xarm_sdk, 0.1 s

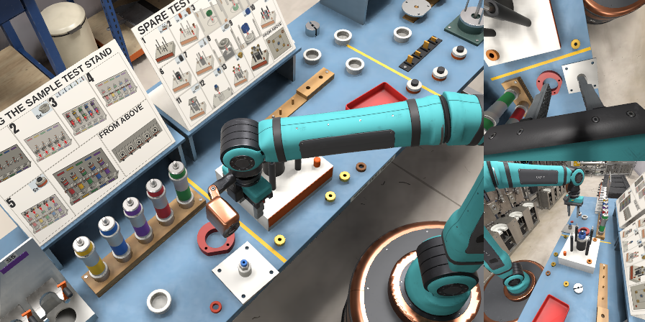R 508 255 183, 0 -1 -100, -95 33 0, 48. Camera 134 782 1216, 35 -49 -80, -86 -50 -7
arm.set_servo_cartesian([508.0, 255.0, 182.8, -179.8, -0.5, -109.0])
arm.set_gripper_position(372)

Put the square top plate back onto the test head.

arm.set_servo_cartesian([494.3, 312.0, 148.3, -180.1, 0.0, -109.0])
